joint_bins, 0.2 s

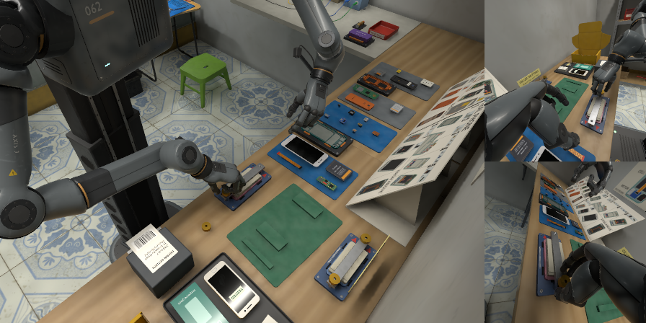R joints 18 39 -81 112 -6 -47 50, 345 32 56, 3 2 -100, 69 72 3, 31, tips 17 23 124, 26 70 125, 6 70 125, -13 40 67. L joints 44 87 -70 107 137 -45 -45, 429 264 186, -37 -28 -88, -61 79 0, 38, tips 17 -9 124, 27 -83 125, 6 -44 75, -13 -40 67. Torso joints 859. Base. Camera 682 -429 819, -35 57 -75, 84 54 2

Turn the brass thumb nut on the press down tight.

183 143 94 128 196 173 64 82 128 128 128 128 128 128 128 128 128 128 128 128 128 128 128 128 129 128 127 100 128 128 128 128 128 128 128 128 128 128 128 128 128 128 128 128
